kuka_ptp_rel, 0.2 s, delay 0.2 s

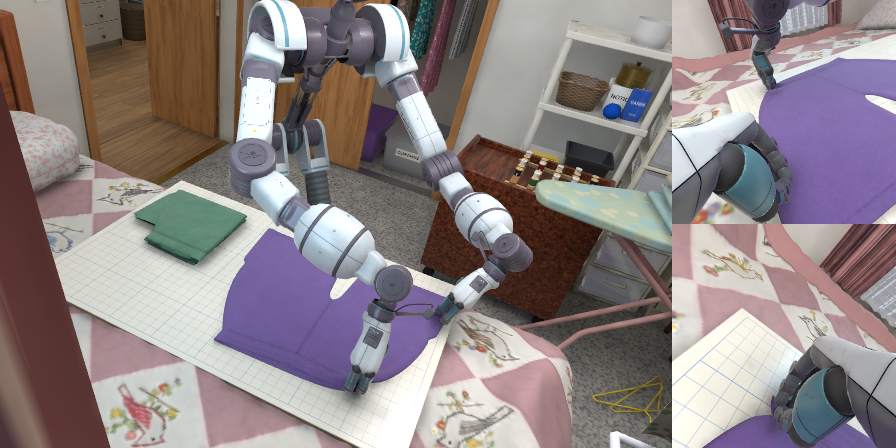R joints 89 28 -79 59 -143 80 -90, 907 -297 34, -11 0 -99, 58 -81 -6, 0, tips 22 52 149, 30 71 152, 6 73 152. L joints 67 12 -28 59 67 -82 -42, 799 43 36, -31 -15 -94, -44 90 0, 0, tips 23 -57 147, 29 -71 151, 6 -74 151. Torso joints 466. Base. Camera 1452 -826 978, -67 47 -57, 48 86 14

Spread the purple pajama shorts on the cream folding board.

R: PTP_REL {A1 -0.04, A2 -0.10, A3 0.05, A4 -0.02, A5 0.21, A6 0.15, A7 -0.02}
R: SET_thumb({thumb_x 0.3, thumb_y 1.1, thumb_z -0.5})
R: SET_index({index_x -0.4, index_y -1.2, index_z -0.2})
R: SET_middle({middle_x 0.0, middle_y -1.4, middle_z -0.2})
L: PTP_REL {A1 0.23, A2 -0.27, A3 -0.08, A4 -0.43, A5 -0.09, A6 0.12, A7 -0.05}
L: GRIP(9.5)
L: SET_thumb({thumb_x -0.3, thumb_y -3.0, thumb_z -0.7})
L: SET_index({index_x 0.1, index_y 3.1, index_z 0.1})
L: SET_middle({middle_x 0.0, middle_y 4.6, middle_z -0.2})
